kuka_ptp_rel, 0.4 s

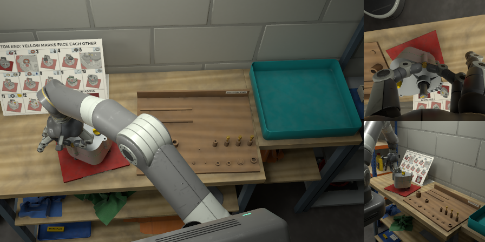R joints -35 50 2 69 -21 71 -55, 612 404 167, 0 0 -100, 30 95 0, 8, tips 0 -17 158, 30 104 172, 0 15 160, -30 104 172. Torso joints 864. Base. Camera -160 240 1441, 52 -15 -84, -21 -98 4

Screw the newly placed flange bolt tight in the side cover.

PTP_REL {A1 4.03, A2 0.39, A3 6.97, A4 0.14, A5 -6.30, A6 0.13, A7 -37.03}
GRIP(11.9)
SET_index({index_x 0.0, index_y 15.5, index_z -10.5})
SET_middle({middle_x 0.0, middle_y 1.3, middle_z 0.0})
SET_ring({ring_x 0.0, ring_y 15.9, ring_z -10.2})
